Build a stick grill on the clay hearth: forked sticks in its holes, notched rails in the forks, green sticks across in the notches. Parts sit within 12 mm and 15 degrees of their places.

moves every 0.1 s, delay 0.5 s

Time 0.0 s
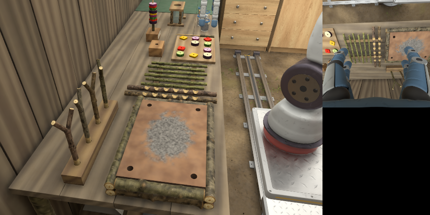C538 R539570463500600500483500401126t518426647i518574647m482574647r482426647e600483394

hold
R495500496t500504500i500496500m500496500r500504500
R487500489t500507500i500493500m500493500r500507500
R475500478t500510500i500491500m500491500r500509500
R464500469t500510500i500490500m500490500r500510500
R456500462t500508500i500490500m500490500r500510500
R453501459t500506500i500490500m500490500r500510500
R451501457t500505500i500489500m500489500r500511500
R450501456t500506500i500489500m500489500r500511500
R449502456499493500500t500507500i500489500m500489500r500511500
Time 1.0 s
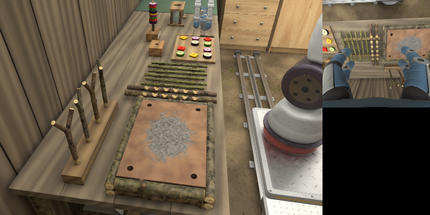C538 R530570455500600501483501401109t518437647i518563647m482563647r482437647e599483395

R449503456499483500500t500508500i500489500m500489500r500511500
R449504457499474501500t500508500i500489500m500489500r500511500
R450504456499468501500t500508500i500489500m500489500r500511500
R450505457499465500500t500508500i500489500m500489500r500511500
R450506456500464500500t500508500i500489500m500489500r500511500
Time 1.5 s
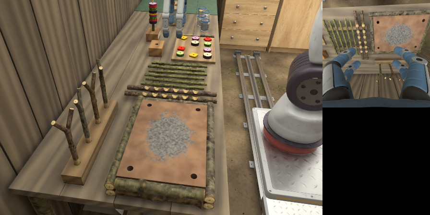C538 R505570434500600501486501401082t518448647i518546647m482546647r482454647e589484398

R450508457499465501500t500509500i500494500m500494500r500506500
R450509457499465501500t500510499i500494499m500494499r500506499
R450512458499465500500t500511500
R451513457499466500500t500501499i500497499m500497499r500503499
R452518458499473501500t500504499i500490498m500490498r500510498
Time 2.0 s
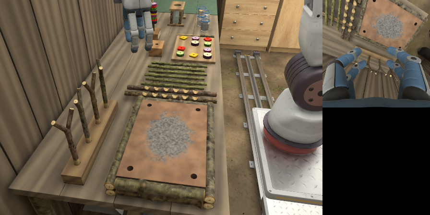C538 R480573411501600501539500408053t518461647i518530647m482530647r482470647e570488398

R453522459500484501500t500502500i500499500m500499500r500501500
R458528464500493501500t500504501
R465533470t500501500i500501500m500501500r500499500
R477533480t500506498i500492498m500492498r500509498
R488529490t500502500i500502501m500502501r500498501
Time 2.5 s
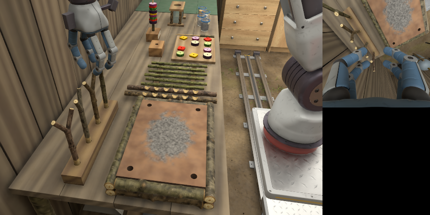C538 R454579389501600500584500445035t518471646i518522646m482522646r482478646e547498392

R497518497r500496501
hold
hold
R500500501
hold
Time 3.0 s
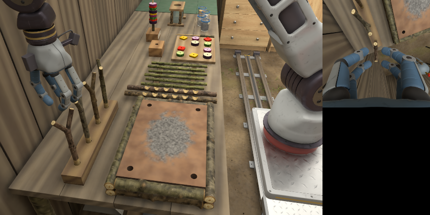C538 R439594376500600500587500451025t518478646i518518645m482518645r482482645e530510386

R500500500
hold
hold
R500501500i500499500m500499500
R499509499500499500500t500504500i500496500m500496500r500503500
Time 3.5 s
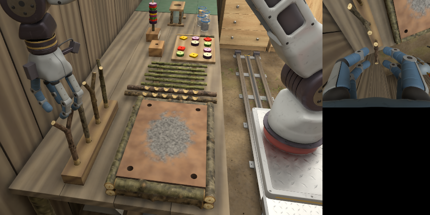C538 R439596376500600500587500450031t518476647i518524647m482524647r482476646e530510386

R499519498t500505500i500494500m500494500r500505500
R499526498t500505500i500494500m500494500
R501526499t500505500i500494500m500494500r500505500
R500518500t500505500i500494500m500494500r500504500
Rt500505500i500494500m500494500r500504500
Rt500505500i500494500m500494500r500505500
Rt500505500i500494500m500494500
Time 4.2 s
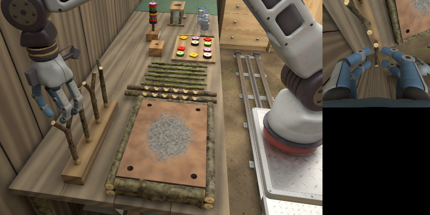C538 R439602376500600500587500451021t518481647i518519647m482519647r482480646e528511385

Rt500500499i500499499m500497499r500505500
Rt500506497i500490495m500491496r500508497
Rt500512494i500482491m500483491r500516492
Rt500517492i500476488m500476487r500522488
Rm500477488
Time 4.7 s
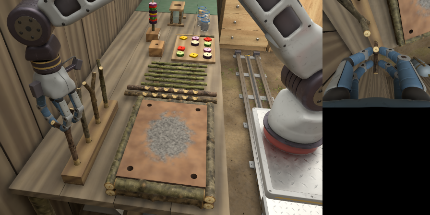C538 R439607376500600500587500451009t518487647i518513648m482512648r482485647e527512385

R500498500r500521490
R500489500
R501479500
R503471499
R507469498500502500500
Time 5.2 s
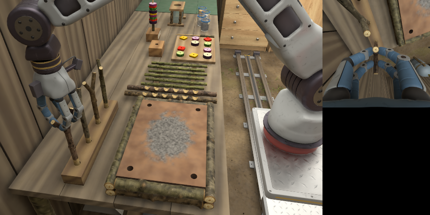C538 R439607376500600500587500451006t518488646i518511646m482510646r482487646e527512385

R520471496500509500500
R537476494500517499500
R552482490500527499500
R561487489500534500500
R566491488500538500500
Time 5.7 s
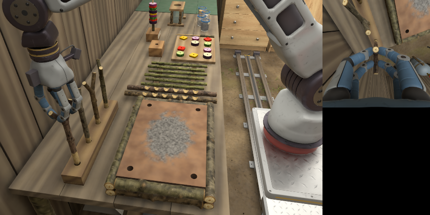C538 R440597375500600500587500450006t518488646i518511646m482510646r482487646e531509386

R568493488500539499500
R567496487500539499500
R567496488500538499500
R567498488500536499500
R567499488500533499500
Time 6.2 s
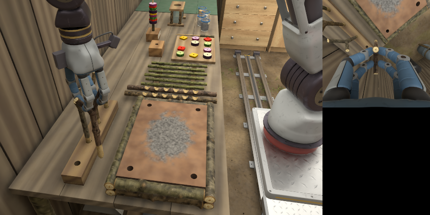C538 R466588370499600500554500416006t518488646i518511646m482510646r482487646e554494386

R563501488500522499500
R556502489
R542505492500502499500
R528507495
R514506498
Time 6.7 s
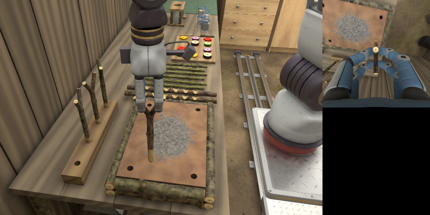C538 R500587364500600500493500400006t518488646i518511646m482510646r482487646e583485389

hold
R500500500500500500500
hold
hold
hold
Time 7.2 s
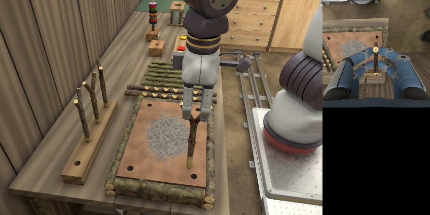C538 R519589360500600500484500401006t518488646i518511646m482510646r482487646e597483393

hold
R504505496
R507510493
R506514494
R502515497
R500516499
R500518500
R500522501
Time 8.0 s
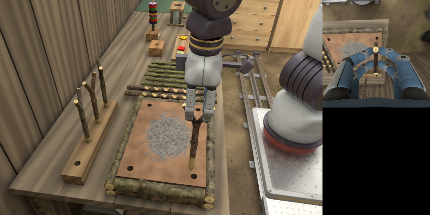C538 R521590359500600500484500401006t518488646i518511646m482510646r482487646e597483393

R500525501
R501522501
R500515501
hold
R500502500
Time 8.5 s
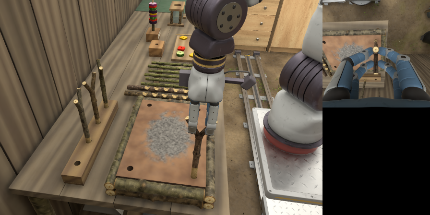C538 R521599358500600500484500401006t518488646i518511646m482510646r482487646e592484390

hold
hold
Rt500512495i500483493m500483492r500516493
R500499500t500504499i500494498m500494498r500506498
Rt500499500i500501500m500501500r500499500
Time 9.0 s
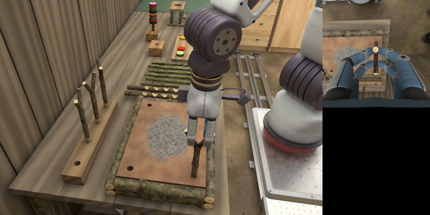C538 R521607359500600500484500401006t518488646i518511646m482510646r482487646e588484389

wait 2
Rt500499500i500500499m500500499r500500499
Rt500497500i500502500m500502500r500498500
R500498500t500493500i500509500m500509500r500493500
R500490500t500491500i500511500m500512500r500490500
R499481500t500494500m500509500r500493500
R497475501i500504500
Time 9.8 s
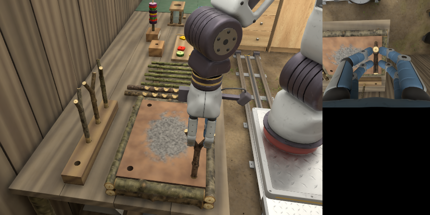C538 R522606359500600500484500401011t518486646i518513647m482512647r482485646e588484389

R493475503500502500500
R481478509500508500500
R467483516500515500500
R454488522500524500500
R448492526500532500500
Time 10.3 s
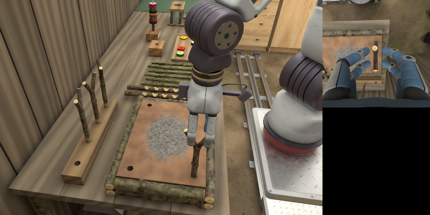C538 R521601359500600500484500401030t518477647i518523647m482523647r482476646e592484390

R443496528501537500500
R442497528501538500500
R442499528501537500500
R442499528500537501500
R442501529501537501500
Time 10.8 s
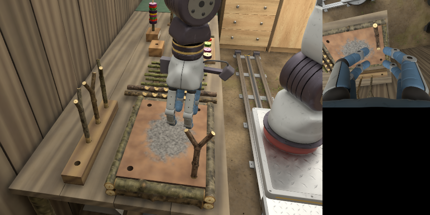C538 R506592366500600500460500408031t518477647i518523647m482524647r482476646e584485390

R442501529501536501500
R442503528501531500500
R443504527500523501500
R448506525500512501500
R456507522
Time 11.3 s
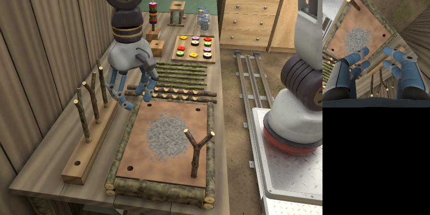C538 R477591380501600499412500453031t518477647i518523647m482524647r482476646e560491390

R469510515
R482511509
R493507503
R498503501
hold
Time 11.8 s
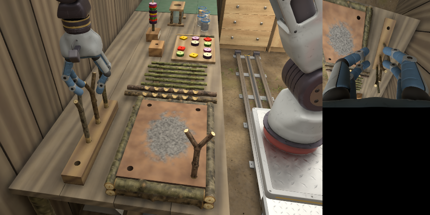C538 R449593394501600500400501492031t518477647i518523647m482524647r482476646e537504394

hold
hold
hold
hold
R499510499t500503500i500497500m500496500r500502501
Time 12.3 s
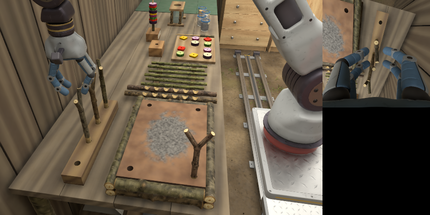C538 R442596398500600500400500491031t518477647i518523647m482524647r482476646e533507395

R499520499500499500500t500505500i500495500m500495500r500504501
R499527499t500505500i500495500m500495500r500504500
R500525500500499500500t500505500i500495500m500495500r500506500
R500518500t500505500i500495500m500495500r500506500
Rt500505500i500495500m500495500r500505500
Rt500505500i500495500m500495500r500506500
Rt500505500i500495500m500495500r500506500
Rt500501500i500499500m500495500r500506500
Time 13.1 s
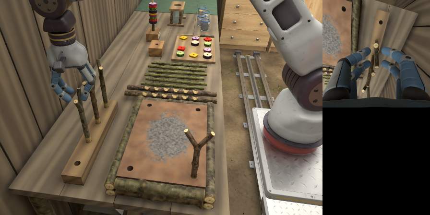C538 R442604398500600500400500490021t518482647i518519647m482519647r482479647e530509395

Rt500503499i500495498m500495498r500505498
Rt500509496i500486494m500487494r500513494
Rt500515492i500478489m500479489r500520489
Rt500516492i500477488m500477488r500522488
R500498500
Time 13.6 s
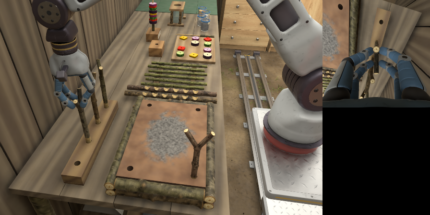C538 R442607398500600500401500490009t518488647i518514647m482513647r482487647e530510395

R500490500i500478489
R500481500
R501471499500499500500
R503467497500496500500
R511468489500486500500
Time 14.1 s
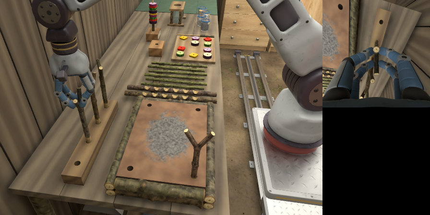C538 R442607398500600500401500490006t518489646i518512646m482511646r482489646e530510395

R520474482500476500500
R527481475500468500500
R530487473500464500500
R532492471500462499500
R533494472500462499500
